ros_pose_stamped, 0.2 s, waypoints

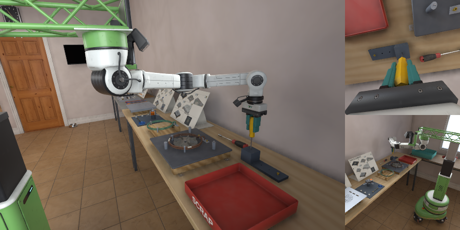R 904 -130 171, 2 0 -100, 0 100 0, 27. Base. Camera 281 -658 479, 37 88 -29, 91 -40 -5
pose: {position: {x: 0.9040, y: -0.1301, z: 0.1710}, orientation: {x: 0.001, y: 1.000, z: -0.001, w: 0.009}}
gripper: {position: 0.0267}
base: {forward: 0.0000, left: 0.0000, turn_left: 0.000}

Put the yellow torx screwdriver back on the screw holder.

pose: {position: {x: 0.9043, y: -0.1301, z: 0.1475}, orientation: {x: 0.001, y: 1.000, z: -0.001, w: 0.009}}
gripper: {position: 0.0005}
